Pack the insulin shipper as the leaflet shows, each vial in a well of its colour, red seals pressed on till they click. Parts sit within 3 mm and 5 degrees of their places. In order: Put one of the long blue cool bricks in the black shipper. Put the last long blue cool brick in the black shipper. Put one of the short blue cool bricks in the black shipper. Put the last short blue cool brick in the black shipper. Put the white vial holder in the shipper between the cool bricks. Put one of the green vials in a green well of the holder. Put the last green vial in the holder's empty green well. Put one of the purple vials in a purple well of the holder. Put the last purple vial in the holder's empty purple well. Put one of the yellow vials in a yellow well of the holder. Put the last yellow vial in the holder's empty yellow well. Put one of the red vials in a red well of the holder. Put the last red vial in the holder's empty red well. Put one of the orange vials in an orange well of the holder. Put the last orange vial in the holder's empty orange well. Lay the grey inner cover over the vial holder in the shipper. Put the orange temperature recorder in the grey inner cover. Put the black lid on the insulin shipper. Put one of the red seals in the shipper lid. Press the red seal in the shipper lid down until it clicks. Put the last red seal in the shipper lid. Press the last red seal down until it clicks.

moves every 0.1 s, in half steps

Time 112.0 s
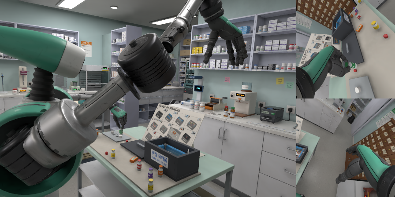C508 R561486418500600500593500537096t515488623i521606624m504606625r487607622l472604602e500492356 L465591571520597516424505565005t515468624i516441626m507456569r490459561l479460554e382539522

L584434423497512497500t500491498i502510497m500500497l500500498
L591448418496512495500t500495499i501506498m500500497r500499497
L597460416496514495500t500496499i501505498r499499499l500499499
L596468414496514495500l500499500e549502511
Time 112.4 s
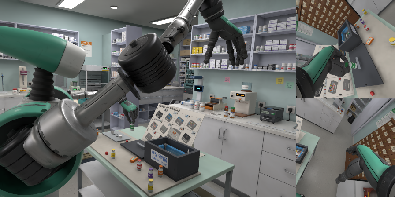C508 R561486418500600500593500537096t515488623i521606624m504606625r487607622l472604602e500492356 L485579553524596512431508572006t515469624i516441625m507456565r490459558l479460552e389540523

L597470412496514495500i500505499m500500501r500499501l500499501e555496509
L597468412498514494500t501493499e562500506
L597472412496514495500t501494499
L598472414496514495500r500500501
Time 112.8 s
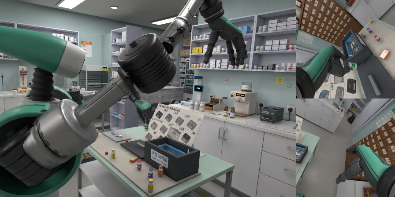C508 R561486418500600500593500537096t515488623i521606624m504606625r487607622l472604602e500492356 L506572534528596507439512578006t515469624i515440626m507456566r490458559l479459553e403540525

L598472414496512495500i501506498m500500501
L597478412496512495500
L597492412496514495500e589500481
L592514416496514495500t500493498i501507498r500500499e585504476
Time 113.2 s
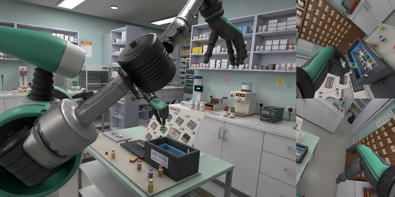C508 R561486418500600500593500537096t515488623i521606624m504606625r487607622l472604602e500492356 L528568515531595501448516584006t515469624i516440626m507456567r490458559l479459553e423540522

L573554434496510495500t500492498i501508498m500500498l500500499e564520478
L548592458497506497500t501491497i502510497r499499498e539534483
L523592483t502490497i502511496m500500497l500499498
L505572496t502489497i502512496m500499498r500499498
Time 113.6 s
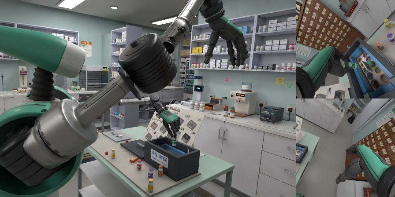C508 R561486418500600500593500537096t515488623i521606624m504606625r487607622l472604602e500492356 L540584504532595497453519586005t515469624i516441626m507456565r490458558l478459552e433546518

L496538501t501491498i501509497
Lt500494499i500505499
Lt500495499i500504499m500500501r500500501l501501501
Lm500501502r500501502
